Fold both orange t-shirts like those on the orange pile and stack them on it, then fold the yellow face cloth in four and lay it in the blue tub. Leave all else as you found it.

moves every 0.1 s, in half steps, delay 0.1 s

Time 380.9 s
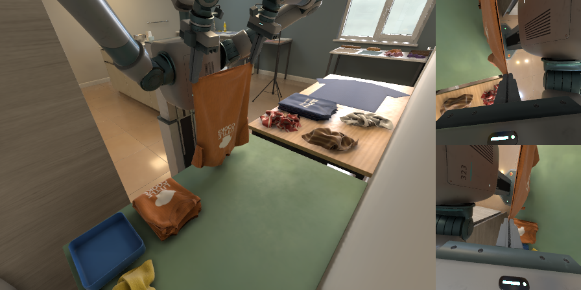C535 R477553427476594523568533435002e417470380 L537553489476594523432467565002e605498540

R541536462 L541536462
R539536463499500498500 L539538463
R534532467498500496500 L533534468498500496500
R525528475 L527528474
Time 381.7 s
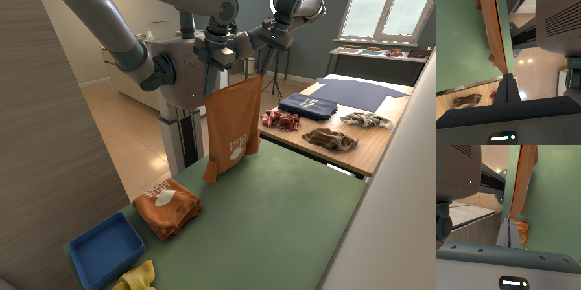C535 R488563417478595522569531434002e426475375 L547563479478595522431469565002e609506535

hold
hold
hold
R498498501 L498498501
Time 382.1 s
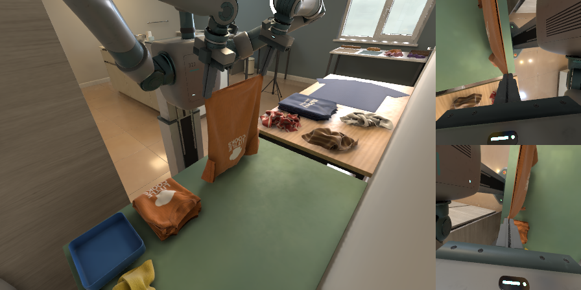C535 R488563417478595521569531434002e426475375 L547563479478595521431469565002e609506536

R498498501 L499498498
hold
L499498498
hold
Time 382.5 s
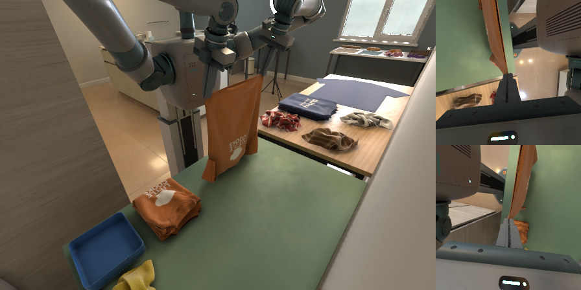C535 R488563417478595521569531434002e426475375 L547563479478595521431469565002e609506535

hold
R498498501
hold
hold
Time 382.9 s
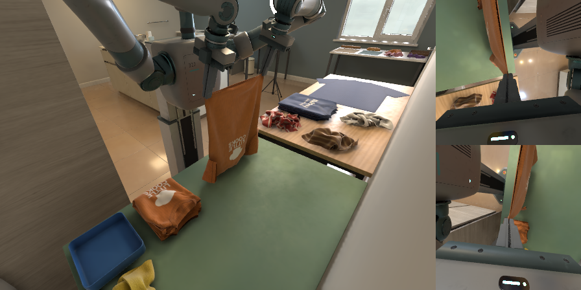C535 R488563417478595522569531434002e426475375 L547563479478595521431469565002e609506535

hold
hold
hold
hold
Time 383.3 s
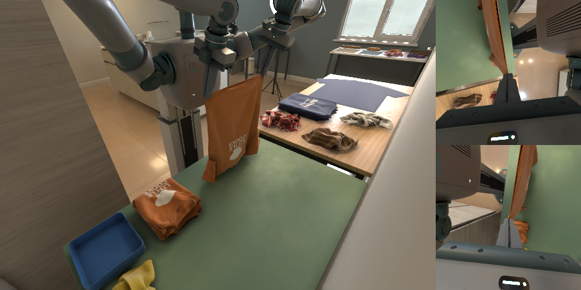C535 R488563417478595521569531434002e426475374 L547563479478595521431469565002e609506535

hold
hold
hold
hold
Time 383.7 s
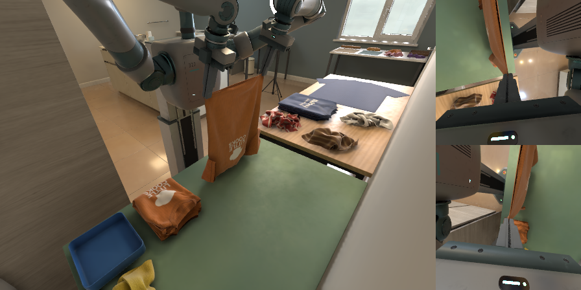C535 R488563417478595521569531434002e426475374 L547563479478595521431469565002e609506535

hold
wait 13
R504504495 L505504497
R513512491e520500498 L512510493
R523520483497500499500e529504495 L524520485
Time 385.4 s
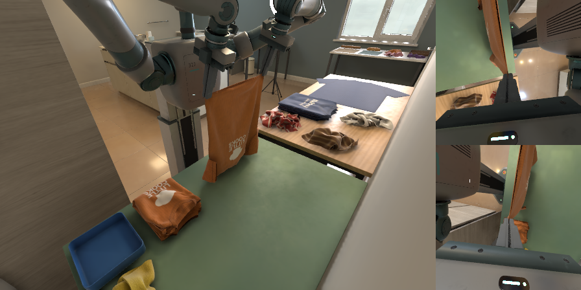C535 R488563417478595521569531434002e426475374 L548564479478595521431469566002e609506535

R530528476e537506493 L530526479499502498500
R535532472 L535532476
R534534470 L535534472496500497500e507518492
R532536471 L533536473496500497500
